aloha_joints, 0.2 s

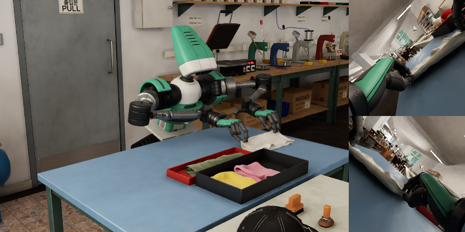R joints 108 55 -98 133 7 -72 86, 589 -99 31, 61 0 -79, 78 15 60, 0, tips 16 42 122, 24 57 124, 6 57 124, -10 43 56, -22 42 51. L joints 119 60 -110 134 8 -65 91, 593 125 33, 61 -2 -79, -78 16 -61, 0, tips 16 -42 122, 23 -57 125, 6 -56 124, -10 -43 56, -22 -42 51. Torso joints 98. Base. Camera 1668 -1438 555, -73 64 -23, 66 75 -1
[2.084, 1.048, -1.912, 2.338, 0.133, -1.129, 1.584, 0.00, 0.016, -0.042, 0.122, 0.023, -0.057, 0.125, 0.006, -0.056, 0.124, -0.010, -0.043, 0.056, -0.022, -0.042, 0.051, 1.879, 0.958, -1.707, 2.322, 0.124, -1.263, 1.505, 0.00, 0.016, 0.042, 0.122, 0.024, 0.057, 0.124, 0.006, 0.057, 0.124, -0.010, 0.043, 0.056, -0.022, 0.042, 0.051, 0.098, 0.000, 0.000, 0.000]

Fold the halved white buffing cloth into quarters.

[2.081, 1.048, -1.914, 2.338, 0.126, -1.131, 1.584, 0.00, 0.017, -0.050, 0.119, 0.022, -0.051, 0.123, 0.006, -0.052, 0.122, -0.010, -0.044, 0.055, -0.022, -0.042, 0.051, 1.879, 0.958, -1.706, 2.322, 0.126, -1.262, 1.504, 0.00, 0.017, 0.050, 0.119, 0.023, 0.051, 0.122, 0.005, 0.054, 0.122, -0.011, 0.044, 0.055, -0.021, 0.041, 0.052, 0.098, 0.000, 0.000, 0.000]
